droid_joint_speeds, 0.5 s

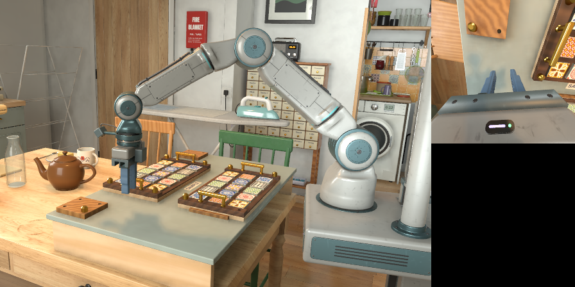R joints -9 44 11 79 -10 57 21, 646 163 185, 2 0 -100, 1 -100 0, 32. Torso joints 516. Base. Camera 201 1093 556, 21 -95 -23, -97 -23 4

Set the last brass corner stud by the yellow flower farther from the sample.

[-0.20, 0.60, -0.10, -1.12, 0.04, 0.47, 0.30, 0.71, 0.000, 0.000, 0.000, 0.000]
